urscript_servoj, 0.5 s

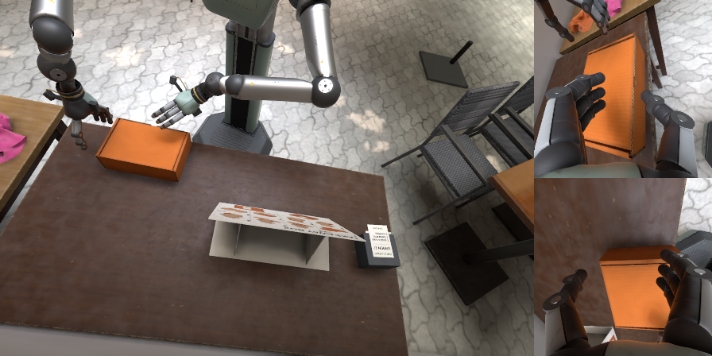R joints 102 23 -123 66 -62 18 -57, 682 -221 146, 10 2 -100, -97 -23 -10, 105, tips 0 -64 145, 23 60 147, 0 60 147, -23 59 146. L joints 63 37 -97 117 -9 -38 126, 519 -70 134, 54 -64 -56, -82 -22 -54, 52, tips 0 36 145, 23 -34 146, 0 -34 147, -23 -34 147. Torso joints 758. Base. Camera 999 395 883, -49 -4 -87, -36 92 16
servoj([1.7743, 0.3937, -2.1501, 1.1587, -1.0892, 0.3088, -0.9867]) # right
rq_move(42) # right
set_thumb([0.000, -0.064, 0.145]) # right
set_index([0.023, 0.060, 0.147]) # right
set_middle([0.000, 0.060, 0.147]) # right
set_ring([-0.023, 0.059, 0.146]) # right
servoj([1.1023, 0.6538, -1.7006, 2.0431, -0.1585, -0.6602, 2.1940]) # left
rq_move(150) # left
set_thumb([0.000, 0.036, 0.145]) # left
set_index([0.023, -0.034, 0.146]) # left
set_middle([0.000, -0.034, 0.147]) # left
set_ring([-0.023, -0.034, 0.147]) # left
set_torso([0.758])
set_base([0.000, 0.000, 0.0000])

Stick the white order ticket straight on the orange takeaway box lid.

servoj([1.7564, 0.3078, -2.1555, 1.0478, -1.0938, 0.3471, -0.9938]) # right
rq_move(73) # right
set_thumb([0.000, -0.057, 0.145]) # right
set_index([0.023, 0.050, 0.147]) # right
set_middle([0.000, 0.050, 0.147]) # right
set_ring([-0.023, 0.048, 0.146]) # right
servoj([1.0963, 0.9620, -1.7106, 2.1821, -0.0638, -0.6037, 2.0864]) # left
rq_move(192) # left
set_thumb([0.000, 0.025, 0.145]) # left
set_index([0.023, -0.025, 0.146]) # left
set_middle([0.000, -0.023, 0.147]) # left
set_ring([-0.023, -0.023, 0.147]) # left
set_base([0.000, 0.000, -0.0001])
